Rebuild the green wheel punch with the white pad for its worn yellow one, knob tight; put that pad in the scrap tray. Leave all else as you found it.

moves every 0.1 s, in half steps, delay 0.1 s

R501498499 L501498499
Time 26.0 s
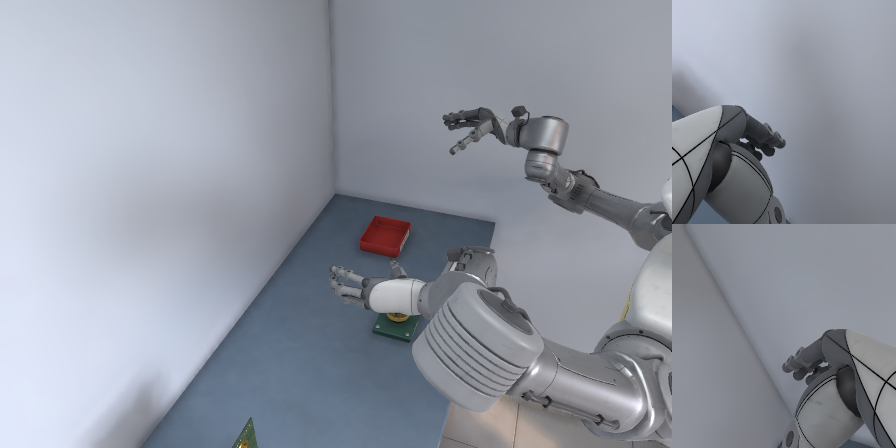C534 R567632549409540512504482598104t509490633i525612635m507613635r489613631e657681557 L510655447465524590593504535104t509510633i525388635m507387635r489387631e536598344

R501496499 L501496499
R501490499e500492500 L503490500e499490504
R504480499e501484499 L504480499e497480506
R504468499e501474499 L504470499e497470506
R504462499e501466499 L503462497e499462504
R501454499e500458500 L501454499e500456503
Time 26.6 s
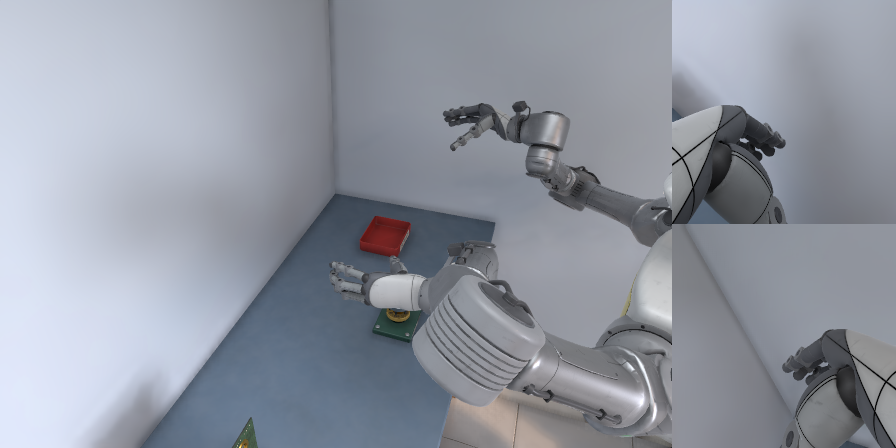C534 R567628549409540512504482598104t509490633i525612635m507613635r489613631e657677557 L511652447465524590593504535104t509510633i525388635m507387635r489387631e536594343

R501446499e497452500 L501446499e501454499
R501442499e494448500 L501442499e503454497
R501446499e497452500 L501446499e500454500
R503450500e500454500 L501450499e500454503
R503454500e500456500 L503454500e499454504
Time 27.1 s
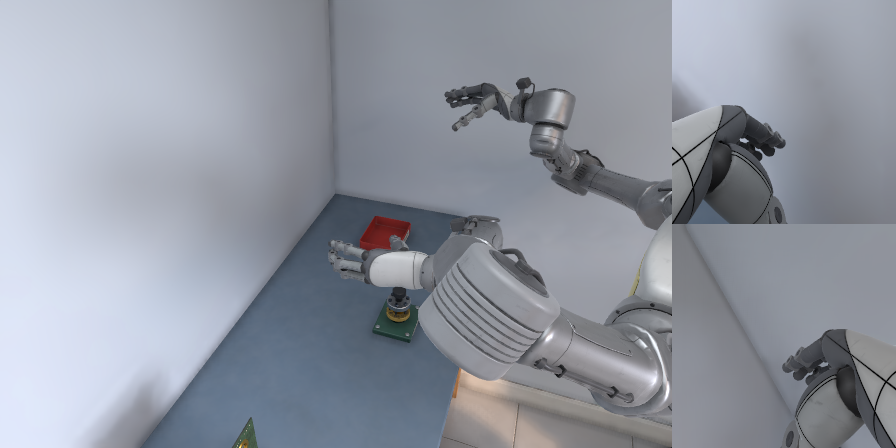C534 R567615548409540512504482598104t509490633i525612635m507613635r489613631e656664557 L510639447465524590593504535104t509510633i525388635m507387635r489387631e537583342

R504454499e500458500 L503452500e500456503
R503456497e500460500 L501456499e499456504
R503458497e501460499 L501458499e497458506
R501456499e500458500 L503456497e499456504
R503456500e500458500 L503456497e499456504
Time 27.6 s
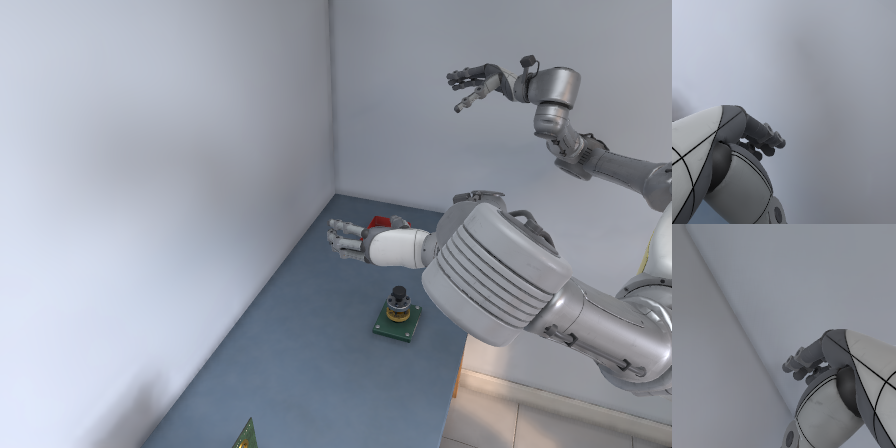C534 R567604548409540512504482598104t509490633i525612635m507613635r489613631e656653557 L510627447465525590593504535104t509510633i525388635m507387635r489387631e537571342

R503452500e500458500 L503452500e499456504
R503456497e500458500 L503454500e497456506
R501454499e499458499 L501454499e499456504
R501456499e500460500 L503458497e499456504
R501454499e500458500 L501454499e499456504
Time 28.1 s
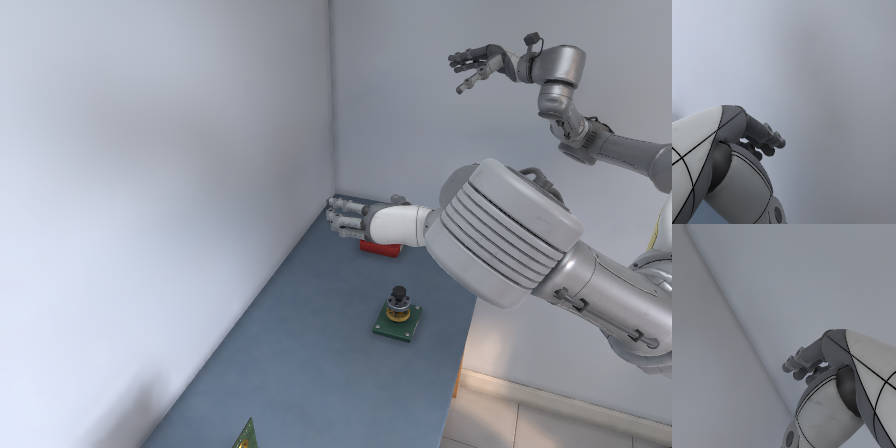C534 R567593549409541512504482598104t509490633i525612635m507613635r489613631e656642557 L510616447465525590593504535104t509510633i525388635m507387635r489387631e537560342

R503454497e500458500 L503454500e499456504
R504456499e501460499 L503456500e497456506
R504458499e501462499 L503458497e497456506
R503454500e501458499 L503454497e499454504
R501450499e500454500 L501450499e500454503
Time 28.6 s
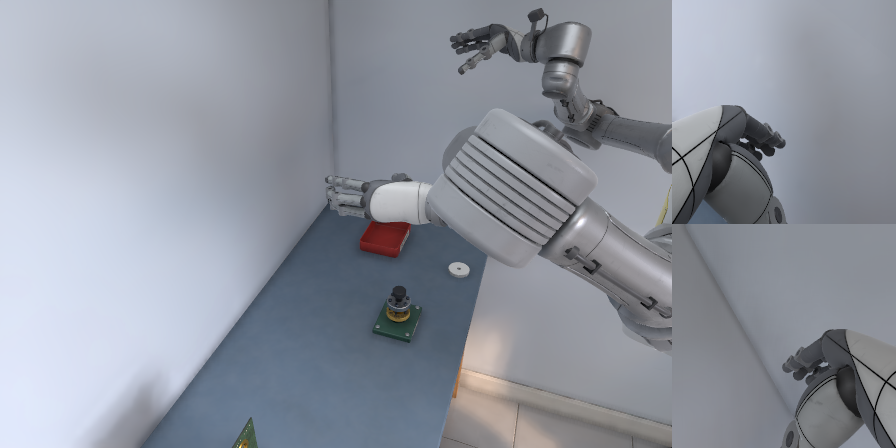C534 R567581549409540512504482598104t509490633i525612635m507613635r489613631e656631557 L510605447465525590593504535104t509510633i525388635m507387635r489387631e537549342

R503452497e500456500 L503452500e499454504
R503456497e500458500 L503456500e497456506
R503458500e501460499 L503458497e497456506
R503458500e503460500 L503458497e497456506
R504462499e504464499 L503462497e494456511
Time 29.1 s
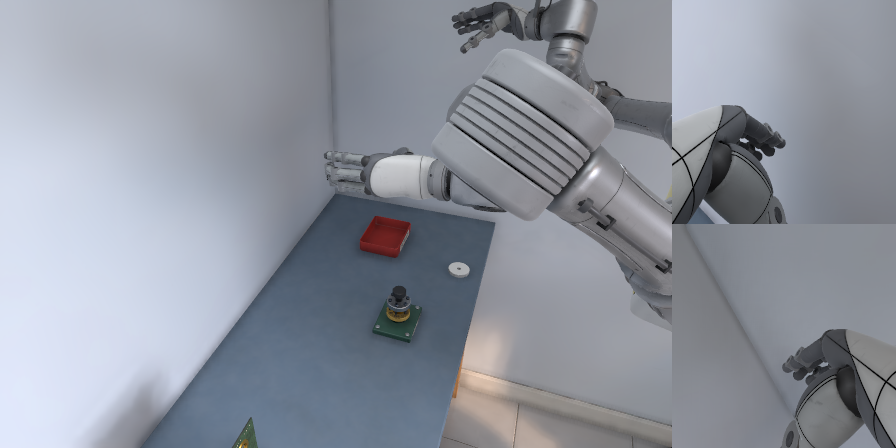C534 R567570549409541512504482598104t509490633i525612635m507613635r489613631e656619557 L510594447465525590593504535104t509510633i525388635m507387635r489387631e537537342

R503470497e504472499 L503472500e496464513
R501482499e501484499 L503480500e496478510
R501492499
hold
hold
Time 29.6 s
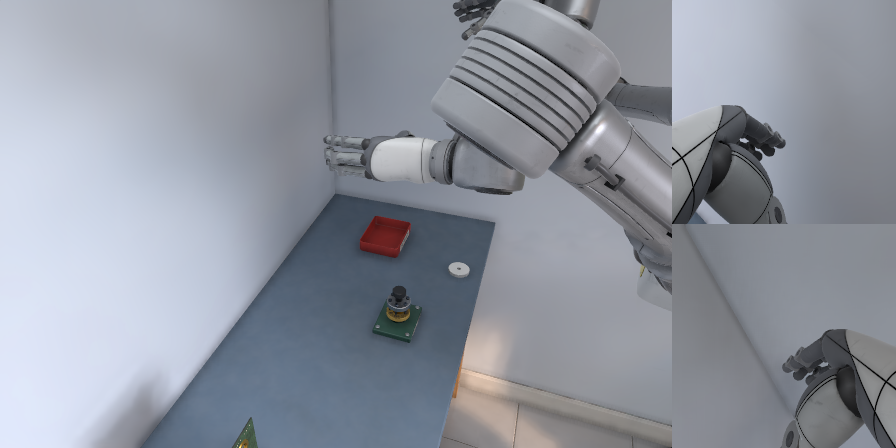C534 R567564549409540512505482598104t509490633i525612635m507613635r489613631e657613557 L510588447465525590593504535104t509510633i525388635m507387635r489387631e536530344

hold
hold
B504501504
B513505515
B525510530
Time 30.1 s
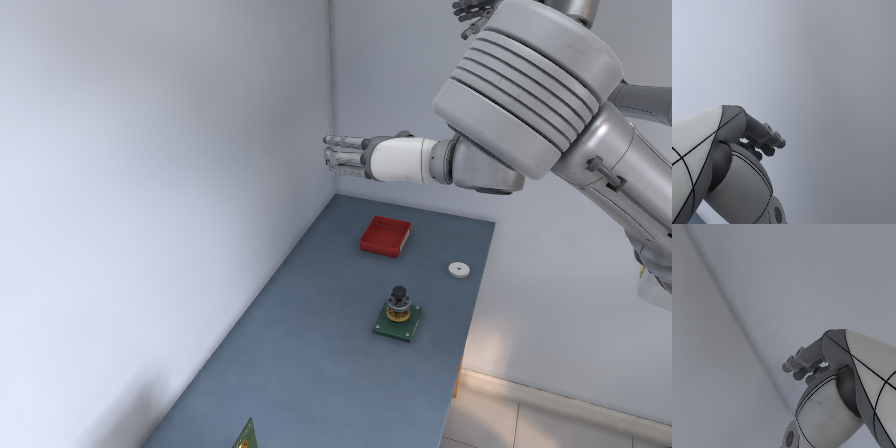C534 R566564548409540511504482598104t509490633i525612635m507613635r489613631e656613557 L510587446464524590593504536104t509510633i525388635m507387635r489387631e536530343

B534514540
B535515541
B528512533
B515506518
hold
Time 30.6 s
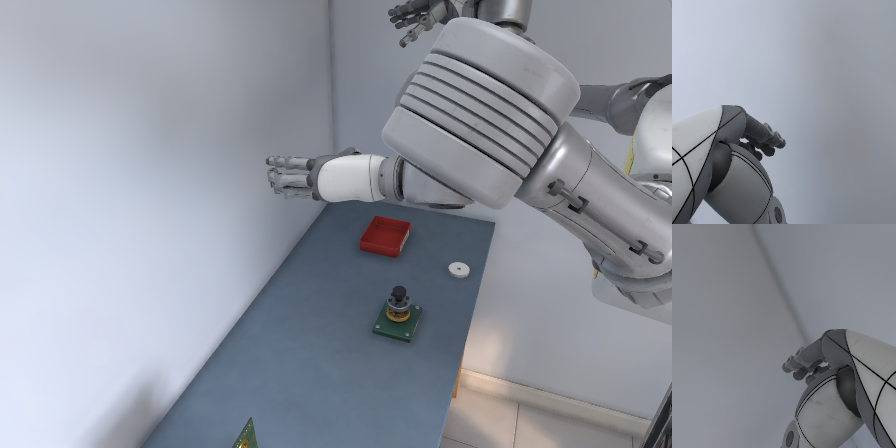C534 R529565541409541500491482598104t509490633i525612635m507613635r489613631e623613560 L487589432454525585588503547104t509510633i525388635m507387635r489387631e529530334

R536488500
hold
hold
hold
hold
